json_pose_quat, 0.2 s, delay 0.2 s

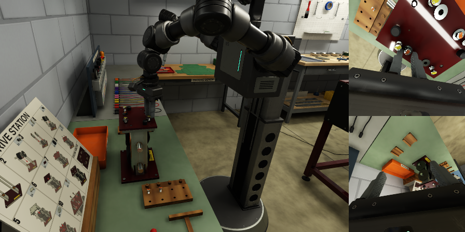R 454 -334 1122, 25 40 -88, -85 53 0, 100. L 558 179 1028, 0 0 -100, 42 -91 0, 20. Camera 667 951 1394, -24 -87 -43, -97 24 4
{"right": {"position": [0.454, -0.334, 1.122], "rotation": [0.213, -0.468, 0.849, 0.118], "gripper": 0.100}, "left": {"position": [0.558, 0.179, 1.028], "rotation": [0.001, 0.976, 0.217, -0.001], "gripper": 0.020}}

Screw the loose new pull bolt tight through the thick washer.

{"right": {"position": [0.455, -0.333, 1.122]}, "left": {"position": [0.562, 0.176, 1.028], "rotation": [0.002, 0.800, 0.599, -0.001]}}
